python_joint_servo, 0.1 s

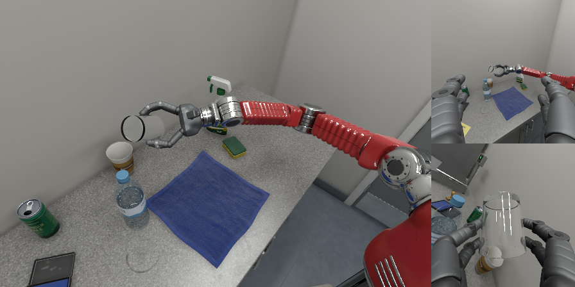R joints 19 69 -3 104 -132 27 -107, 641 -502 1204, 99 7 -10, 12 -74 66, 65, tips 18 -42 147, 18 39 146, -18 42 146, -18 -44 147. L joints 68 25 -11 114 -83 77 -95, 443 59 1420, 20 -97 -12, -98 -19 -6, 126, tips 18 74 147, 18 -74 147, -18 -74 147, -18 74 147. Torso joints 479. Camera 573 22 1672, -16 -68 -72, -98 17 6
right.servo_j([0.337, 1.206, -0.059, 1.820, -2.311, 0.469, -1.873])
right.gripper.move(0.065)
right.move_thumb(0.018, -0.042, 0.147)
right.move_index(0.018, 0.039, 0.146)
right.move_middle(-0.018, 0.042, 0.146)
right.move_ring(-0.018, -0.044, 0.147)
left.servo_j([1.186, 0.433, -0.185, 1.996, -1.447, 1.348, -1.652])
left.gripper.move(0.126)
left.move_thumb(0.018, 0.074, 0.147)
left.move_index(0.018, -0.074, 0.147)
left.move_middle(-0.018, -0.074, 0.147)
left.move_ring(-0.018, 0.074, 0.147)
torso.move(0.479)

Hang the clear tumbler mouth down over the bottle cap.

right.servo_j([0.362, 1.074, -0.023, 1.825, -2.366, 0.463, -1.803])
right.gripper.move(0.051)
right.move_thumb(0.018, -0.018, 0.142)
right.move_index(0.018, 0.006, 0.137)
right.move_middle(-0.018, 0.009, 0.139)
right.move_ring(-0.018, -0.009, 0.139)
left.servo_j([1.186, 0.433, -0.184, 1.996, -1.447, 1.348, -1.652])
